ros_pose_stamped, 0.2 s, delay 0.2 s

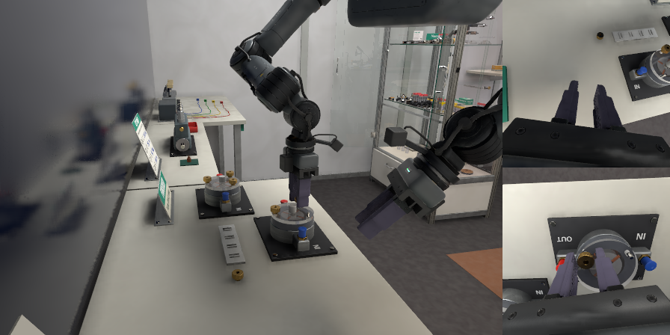R 281 -20 931, 0 0 -100, 11 99 0, 29. L 331 263 1007, 55 -38 -74, -58 -82 -1, 26. Base. Camera 742 681 1299, -41 -85 -33, -90 43 -1
right_pose: {position: {x: 0.2810, y: -0.0197, z: 0.9308}, orientation: {x: -0.055, y: -0.998, z: -0.002, w: 0.002}}
right_gripper: {position: 0.0294}
left_pose: {position: {x: 0.3308, y: 0.2633, z: 1.0067}, orientation: {x: 0.889, y: -0.283, z: 0.343, w: 0.106}}
left_gripper: {position: 0.0257}
base: {forward: 0.0000, left: 0.0000, turn_left: 0.000}

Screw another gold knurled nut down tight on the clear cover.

right_pose: {position: {x: 0.2800, y: -0.0190, z: 0.9327}, orientation: {x: 0.201, y: -0.980, z: 0.001, w: 0.003}}
left_pose: {position: {x: 0.3308, y: 0.2634, z: 1.0066}, orientation: {x: 0.889, y: -0.283, z: 0.343, w: 0.105}}
